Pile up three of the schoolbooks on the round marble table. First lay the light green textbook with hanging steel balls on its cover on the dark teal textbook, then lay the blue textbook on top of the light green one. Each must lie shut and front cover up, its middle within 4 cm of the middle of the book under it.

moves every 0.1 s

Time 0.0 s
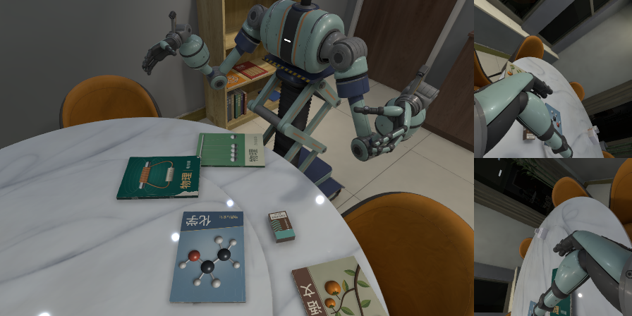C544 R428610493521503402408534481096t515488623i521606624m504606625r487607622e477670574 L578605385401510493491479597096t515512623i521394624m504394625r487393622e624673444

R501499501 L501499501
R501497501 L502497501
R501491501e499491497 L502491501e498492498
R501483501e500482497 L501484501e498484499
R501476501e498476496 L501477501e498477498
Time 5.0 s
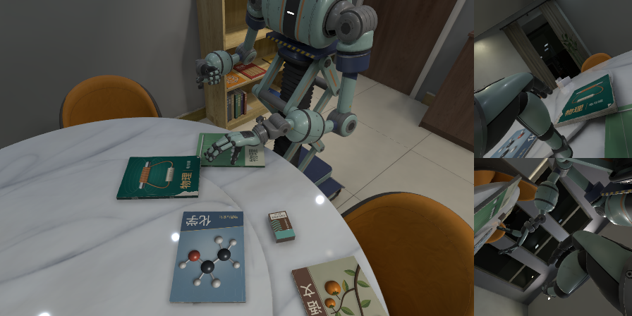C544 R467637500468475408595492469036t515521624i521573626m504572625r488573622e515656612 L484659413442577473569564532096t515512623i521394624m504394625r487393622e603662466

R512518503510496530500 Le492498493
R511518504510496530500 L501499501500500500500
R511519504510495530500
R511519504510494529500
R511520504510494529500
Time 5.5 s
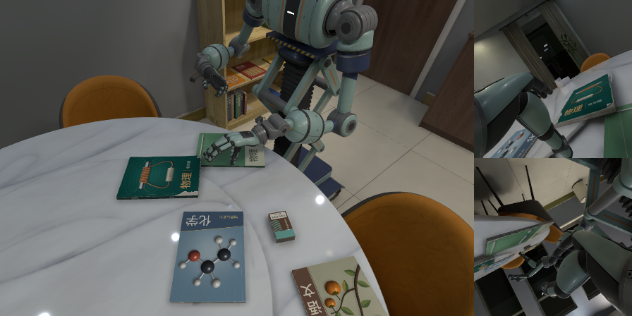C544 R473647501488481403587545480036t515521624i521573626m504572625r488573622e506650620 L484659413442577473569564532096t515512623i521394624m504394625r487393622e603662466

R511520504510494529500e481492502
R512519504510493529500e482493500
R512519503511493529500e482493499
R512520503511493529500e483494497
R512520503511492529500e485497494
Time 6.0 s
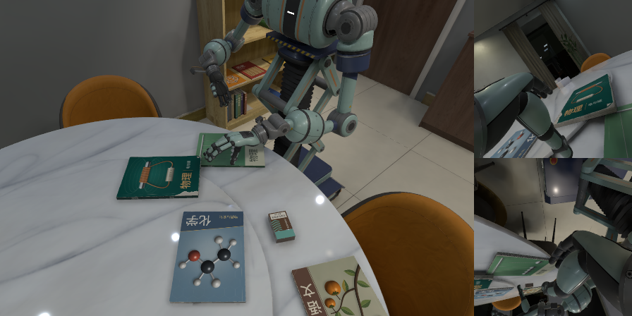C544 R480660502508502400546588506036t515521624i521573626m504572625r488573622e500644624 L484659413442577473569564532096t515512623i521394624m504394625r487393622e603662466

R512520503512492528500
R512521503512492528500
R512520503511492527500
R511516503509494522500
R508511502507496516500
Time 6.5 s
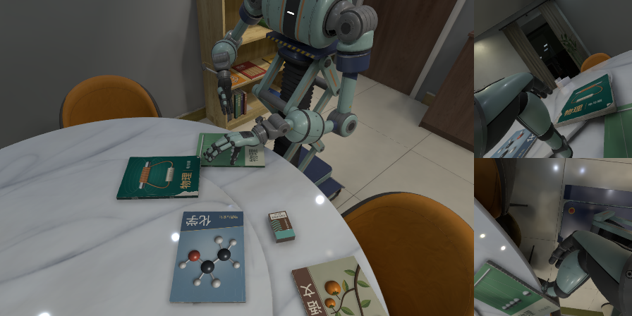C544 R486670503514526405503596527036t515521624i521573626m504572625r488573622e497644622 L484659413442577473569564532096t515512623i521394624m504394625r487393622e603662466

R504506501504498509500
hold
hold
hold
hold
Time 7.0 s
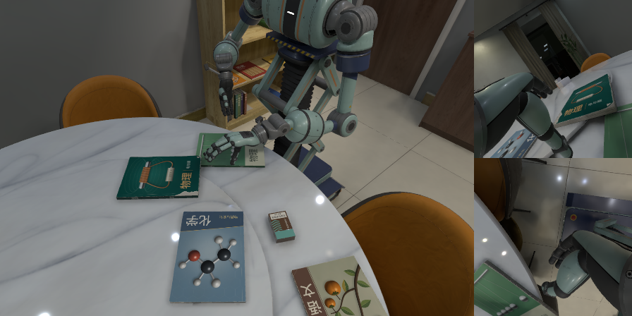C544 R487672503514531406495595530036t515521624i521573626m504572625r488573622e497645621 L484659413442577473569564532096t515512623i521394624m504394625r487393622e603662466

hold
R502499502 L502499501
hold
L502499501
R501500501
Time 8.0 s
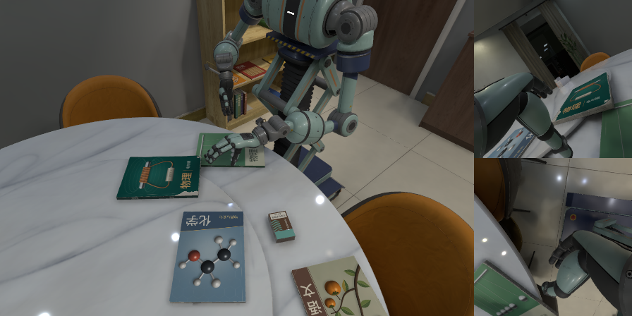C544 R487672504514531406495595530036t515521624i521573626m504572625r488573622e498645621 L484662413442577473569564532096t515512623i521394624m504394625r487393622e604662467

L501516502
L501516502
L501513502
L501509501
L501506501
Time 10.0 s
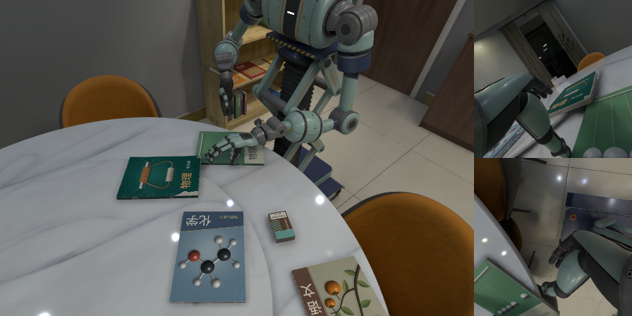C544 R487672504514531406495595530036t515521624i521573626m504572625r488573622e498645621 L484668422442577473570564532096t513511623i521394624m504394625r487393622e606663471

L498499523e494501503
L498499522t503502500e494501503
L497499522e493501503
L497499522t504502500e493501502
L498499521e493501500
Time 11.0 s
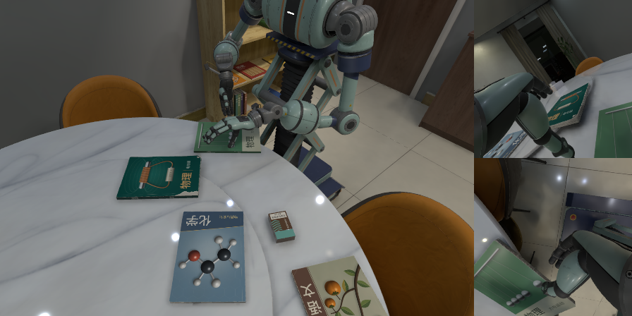C544 R487672504514531406495595530036t515521624i521573626m504572625r488573622e497645621 L482660435442577473569564532096t518513622i521394624m504394625r487393622e606663471

L505460486
L510462477500498501500t499500501
L515467468499497502500t497500500
L517472462499496501500
L519474460499496501500
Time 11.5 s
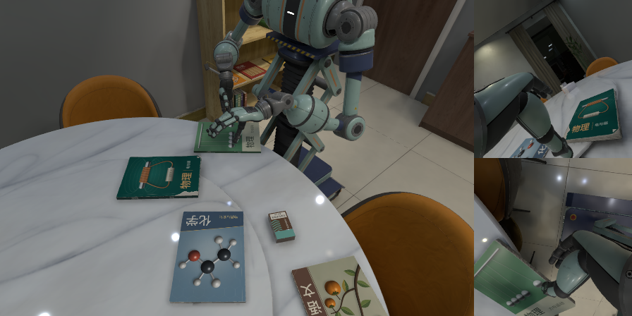C544 R487672504514531406495595530036t515521624i521573626m504572625r488573622e498645621 L488640418442576469567566536096t515513623i521394624m504394625r487393622e606658456

L519474460499496502500
L519475460499496502500
L519474460499496502500
L519474460499496501500
L518474460499496501500
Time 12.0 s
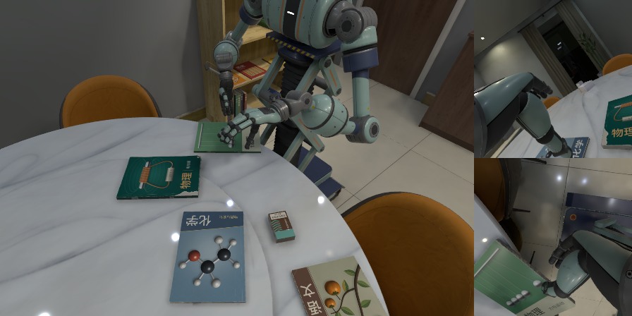C544 R487672504514531406495595530036t515521624i521573626m504572625r488573622e498645621 L497626395442573464562568539096t515513623i521394624m504394625r487393622e611650441

L518475460499496502500
L518475461498496502500
L517477464498496501500
L515480470499497501500
L511486479500498501500
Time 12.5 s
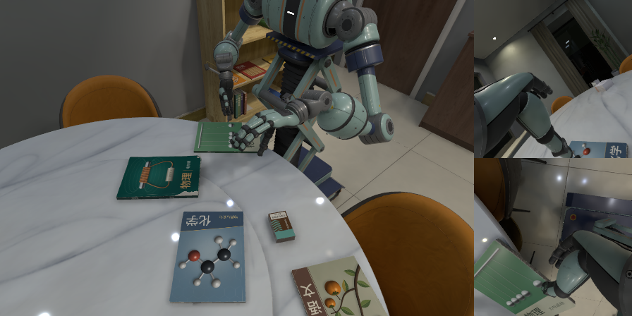C544 R487672504514531406495595530036t515521624i521573626m504572625r488573622e498645621 L505614376443571459558570542096t515513623i521394624m504394625r487393622e615641430

L508491486500498501500
L504495493
hold
L502499501
hold
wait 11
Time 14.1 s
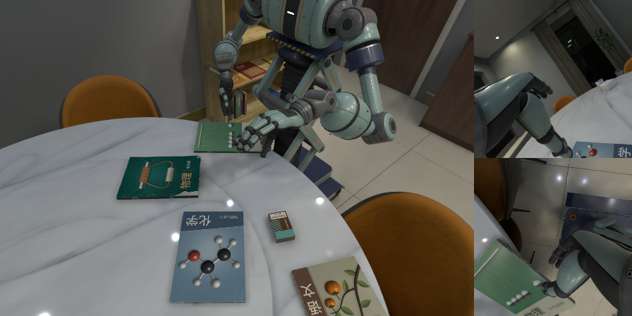C544 R487672504514531406495595530036t515521624i521573626m504572625r488573622e498645621 L506612373443571458557571542096t515513623i521394624m504394625r487393622e616639428

hold
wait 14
R501504497
R502509493
R503512489500501500500
R502514487500502500500
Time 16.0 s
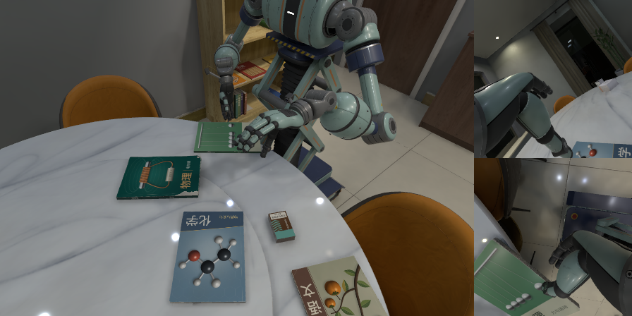C544 R487676500513531406496595530036t515521624i521573626m504572625r488573622e499647618 L506612373443571458557571542096t515513623i521394624m504394625r487393622e616639428

R502512485
R501508484
R501504484501501500500
R501502485
R501500485
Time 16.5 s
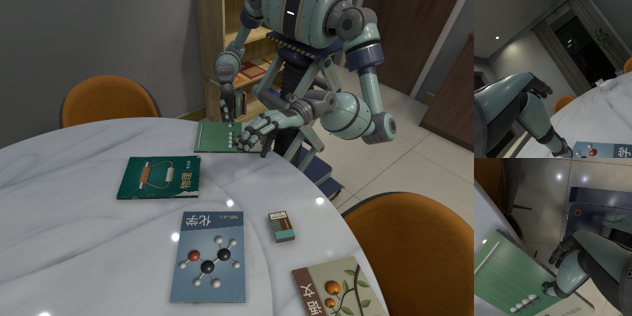C544 R487680491511531406497595531036t515521624i521573626m504572625r488573622e500653609 L506612373443571458557571542096t515513623i521394624m504394625r487393622e616639428

R501499486
R501499487
R501500490
R501500495
hold
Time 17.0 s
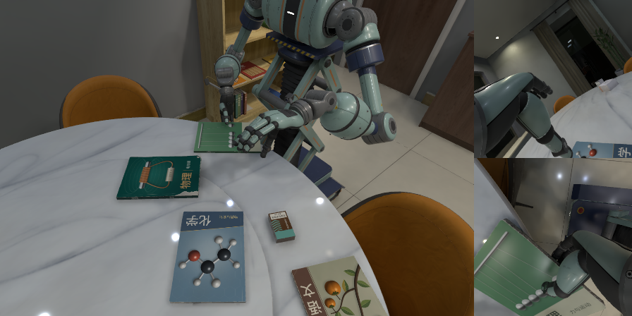C544 R487680485511531406497595531036t515521624i521573626m504572625r488573622e500655602 L506612373443571458557571542096t515513623i521394624m504394625r487393622e616639428

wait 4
Rt500501500i500497500m500499500r500498500
Rt500504500i500494500m500496500r500495500 L501499501
Rm500496500r500495500
Rt500504500i500494500m500496500r500495500
Rt500503500i500494500m500496500r500495500
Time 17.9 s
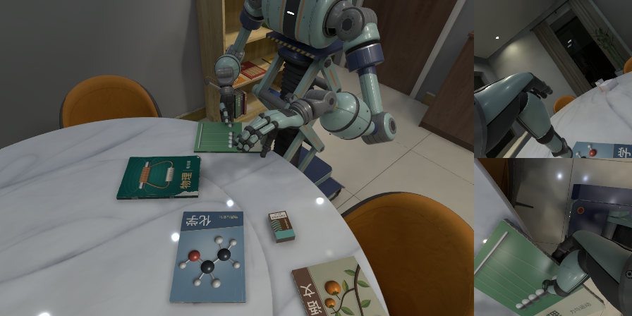C544 R487680486511531406497595531027t515525624i521566626m504568625r488568622e500655602 L506612373443571458557571542096t515513623i521394624m504394625r487393622e616639428

Rt500503500i500494500m500496500r500495500
Rt499503500i500494499m500496500r500495500
Rt499504500i500494499m500496500r500495500
Rt500504500i500499500m500496500r500495500
R501499500t500504500m500496500r500494500
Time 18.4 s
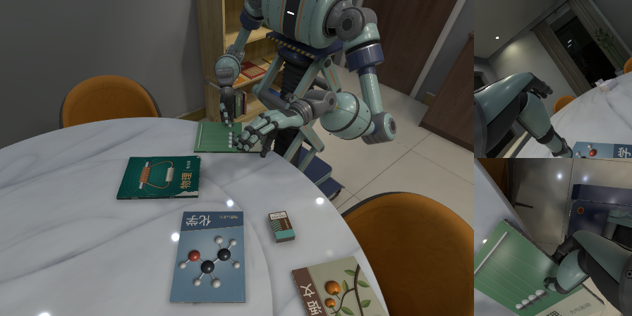C544 R487680486511531406497595531015t515530624i521559626m504562625r488561622e500655602 L506612373443571458557571542096t515513623i521394624m504394625r487393622e616639428

Rt500504500m500496500r500500499
Rt500504500m500495500r500501499
Rt500504500m499500500
Rt500504500m500501500
Rt500504500
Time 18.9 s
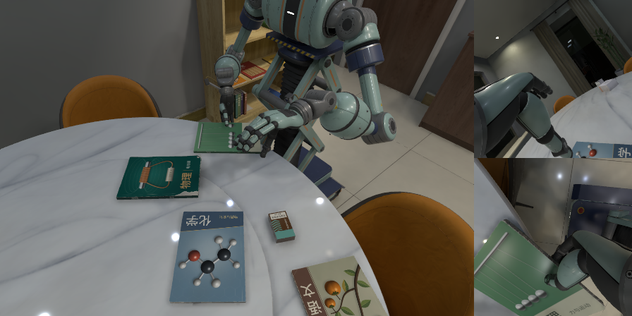C544 R487680485511531406497595531009t515536624i521560626m504560626r487561622e500655602 L506612373443571458557571542096t515513623i521394624m504394625r487393622e616639428

Rt500501499i500498499m500498499
Rt501512495i500491497m500494497r500498499
Rt503523490i499485494m500491496r501496499
Rt504529486i499482492m501489495r501495498
Ri499482493
Rm501490496
Rt503527487
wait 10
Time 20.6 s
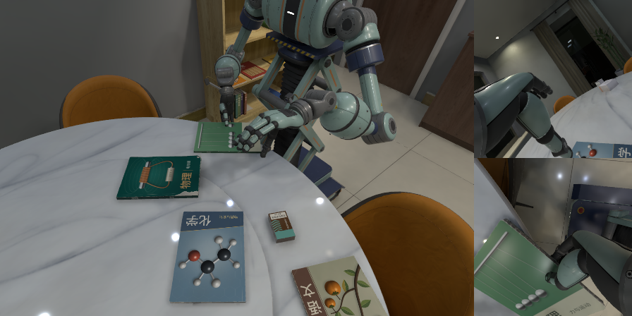C544 R487680485511531406497595531005t516539623i522558625m504559625r488560621e500655602 L506612373443571458557571542096t515513623i521394624m504394625r487393622e616639428

hold
hold
hold
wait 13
R500498500t504527487i498482492
R500493499499500500500
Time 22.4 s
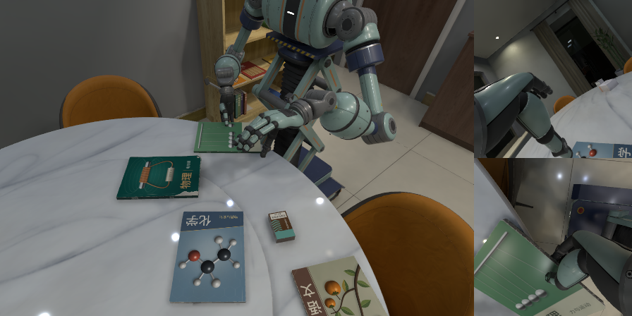C544 R487680486511531406497595531005t516539623i523558625m504559625r488560621e500655602 L506612373443571458557571542096t515513623i521394624m504394625r487393622e616639428

R500485498
R500475495
R500470493499500500500
R501466493498500500500
R501464494
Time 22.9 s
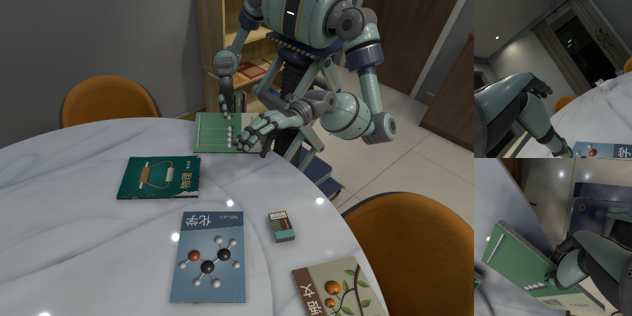C544 R487665482511529405497596529004t517537624i524557625m504556624r488557620e496655598 L506612373443571458557570543096t515513623i521394624m504394625r487393622e616639428

R501463493498500500500t503529486m500493497r500500501e488499474
R501462491e487499471
R501460489t503531485m500495498r500499500e484496466
R497460487e481493463
R487467481499499500500e479490462
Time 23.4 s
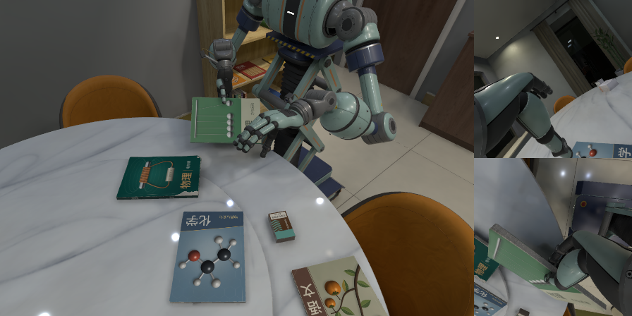C544 R485645476511528405497596528004t517537624i523556624m504556624r488557620e488653583 L506612373443571458557571542096t515513623i521394624m504394625r487393622e616639428

R477477474e479487463
R469488470499499500500e481486468
R465497469e484486472
R463501469499499500500e485486473
R463501470e486484473
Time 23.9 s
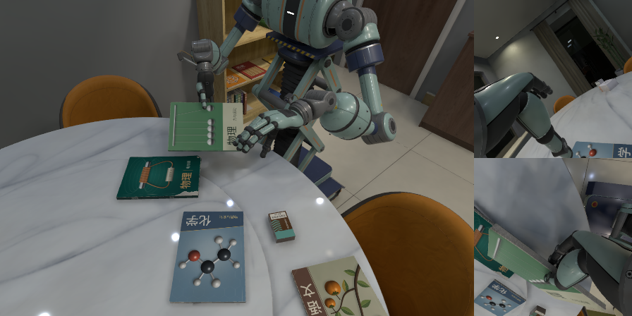C544 R468641461513528405497596528004t517537624i523556624m504556624r488557620e478646567 L506612373443571458557570543096t515513623i521394624m504394625r487393622e616639428

R463500470499499501500e486483472
R463500470499499501500e487481470
R463501469499499500500e488479468
R463501469499499500500m500496499r500498499e484472470
R463501469e480466472
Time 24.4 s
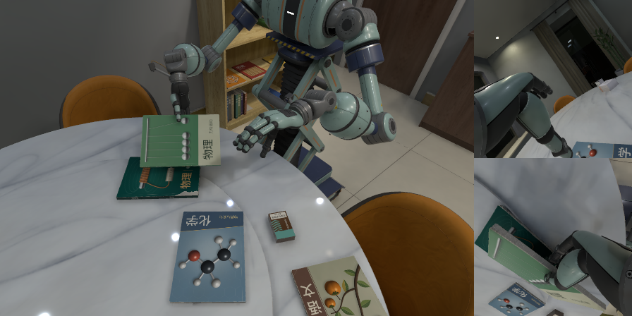C544 R445642442516528405496596528004t517537624i523556624m504556624r488556620e471636553 L506612373443571458557571542096t515513623i521394624m504394625r487393622e616639428

R463501471499499501500e480461472
R467500475e487464469
R471499479
R480500485
R488499491
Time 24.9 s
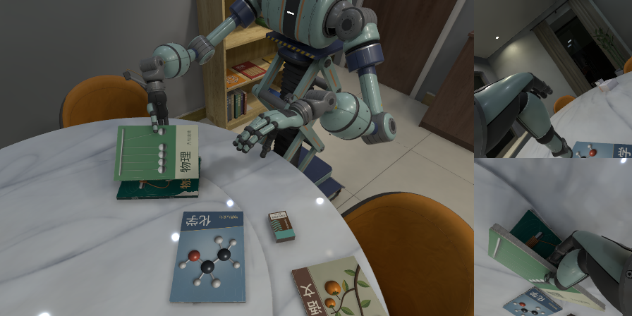C544 R430643430517528406495596528004t517537624i523556624m504556624r488556620e464620541 L506612373443571458557570543096t515513623i521394624m504394625r487393622e616639428

R495499497
Rt502531484
hold
R502498502499500500500
hold
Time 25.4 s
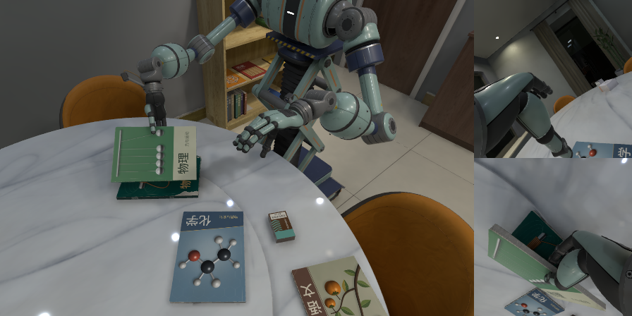C544 R428643429517528405495596527004t516537624i523556624m504556624r488556620e464619539 L506612373443571458557570542096t515513623i521394624m504394625r487393622e616639428

hold
hold
hold
Rt502532484i496484493m500497500r500498499
hold
hold
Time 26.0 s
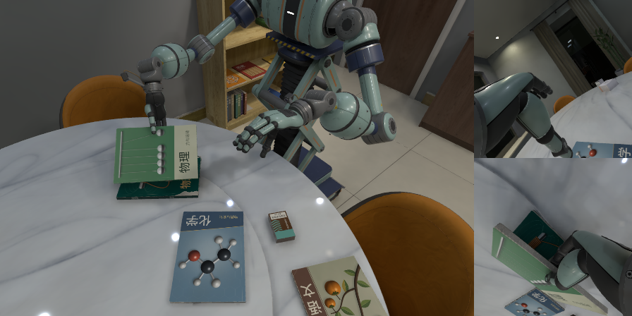C544 R428643429517528405495596527004t515537624i519556624m504557624r488556620e465619539 L506612373443571458557571542096t515513623i521394624m504394625r487393622e616639428

Ri501486494m501496499
hold
hold
hold
hold
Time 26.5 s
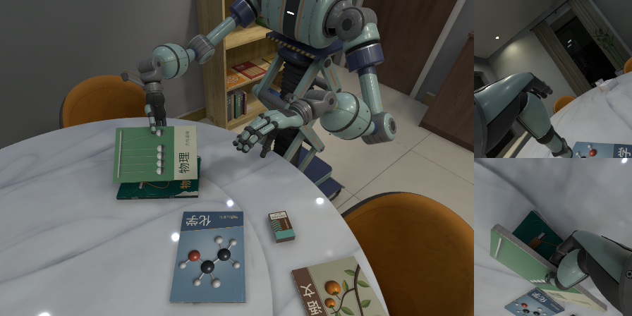C544 R428643429517528405495596527005t515537624i521557624m504557624r488556620e465619539 L506612373443571458557570542096t515513623i521394624m504394625r487393622e616639428

hold
hold
hold
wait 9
R502503503
R502510503t504532484m500497500
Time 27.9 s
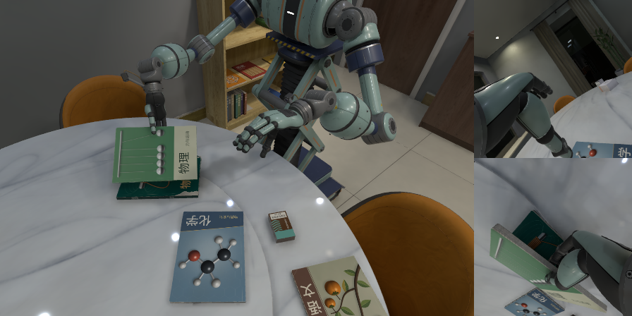C544 R429644429517528405495596527005t515537624i521556624m504557624r488556620e465619539 L506612373443571458557571542096t515513623i521394624m504394625r487393622e616639428

R502515504
R503516504
R503517505
R503517506
R502518507500500500500
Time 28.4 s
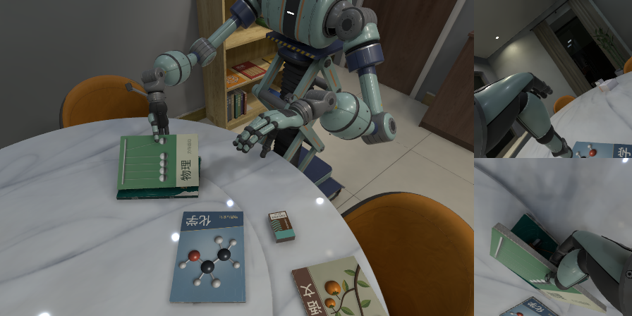C544 R429653430517528405495596527005t515538624i521557624m504557625r488556620e466623541 L506612373443571458557570543096t515513623i521394624m504394625r487393622e616639428

R502519509502500501500
R502520509503500501500
R501519508503500501500i498484494m500495498r501496499
R502516506503500500500
R502511505502500500500
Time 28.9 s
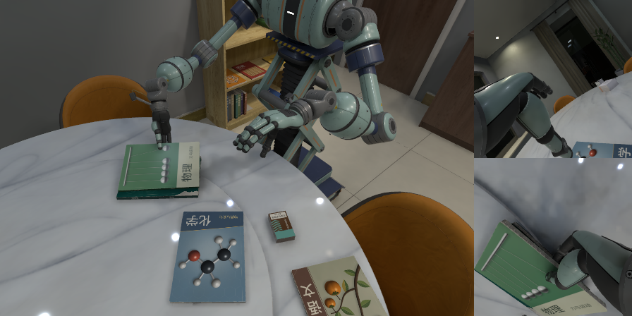C544 R429665434517532407494595532004t515540623i520559625m504559626r488559621e468625542 L506612373443571458557571542096t515513623i521394624m504394625r487393622e616639428

R502506504t504528485m500493497r501493497
R502501503501500500500
hold
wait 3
R502497502
hold
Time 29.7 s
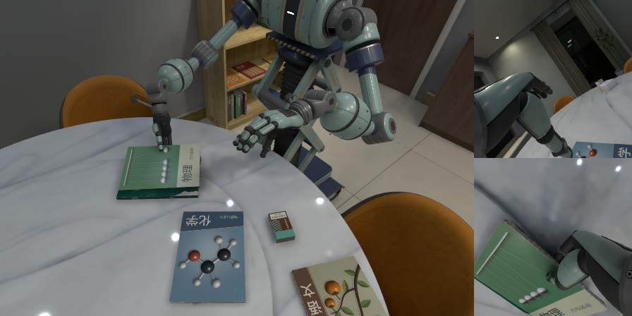C544 R429667434517534407494594533004t515540623i519559625m503559626r489559621e468626542 L506612373443571458557571542096t515513623i521394624m504394625r487393622e616639428

hold
Rt504527487m501492497r500492496
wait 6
R502497501502500500500t503521491i500487496m500494498r501494497
R502497500504500501500t501507497i500496498m500498499r500498499
R503499500504500501500t500499500i500500499m500501500r499500500
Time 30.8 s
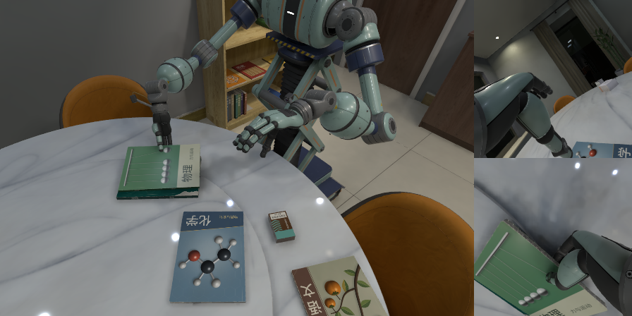C544 R429667434516537409493593537006t515539623i519560625m504560626r488560621e468625541 L506612373443571458557571542096t515513623i521394624m504394625r487393622e616639428

R503502500503500500500i500501500r500501500
R502503502502500500500t500499500
R502502504502500500500i499500500m500501500r501500499
R502501508t500497500i500502499m500502499r500502499
R502499512t500491500i500506499m500507499r500506500
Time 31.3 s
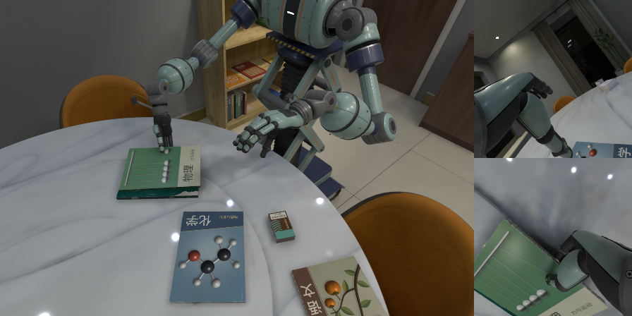C544 R429669435516541410493591540012t514536623i519563625m504563626r488564621e468624540 L506612373443571458557571542096t515513623i521394624m504394625r487393622e616639428

R501499514t501488501i501511500m500510499r500510500
R501498513t501487501i502514500m501512499r500512500
R501498512t500489501i502514499m501512498r500514499e502501498
R501498511i502511499m501509498r500510499
Ri500501500m500501500r500502500
